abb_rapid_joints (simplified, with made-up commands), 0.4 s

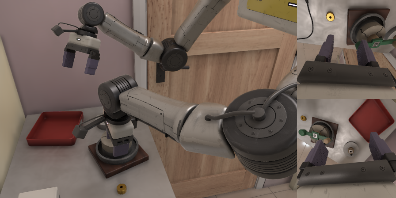R joints 24 12 5 100 29 -102 147, 565 -286 284, 37 29 -88, 61 -79 0, 94. L joints 55 15 -83 82 -121 72 71, 504 -18 162, 5 -19 -98, 7 -98 19, 53. Torso joints 669. Base. Camera 592 510 611, -28 -82 -51, -95 32 0
T_ROB_R: MoveAbsJ [24.0,12.2,4.5,100.3,29.3,-102.4,147.1], v10, fine, tool0;
T_ROB_R: g_MoveTo 94.0;
T_ROB_L: MoveAbsJ [55.1,14.7,-83.0,81.7,-121.3,71.7,70.9], v10, fine, tool0;
T_ROB_L: g_MoveTo 53.5;
Set_torso [669.1];
Set_base [0.0,0.0,0.0];

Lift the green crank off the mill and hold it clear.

T_ROB_L: MoveAbsJ [56.8,12.9,-85.7,82.2,-120.0,66.3,50.6], v100, fine, tool0;
Set_base [-0.2,0.0,0.0];
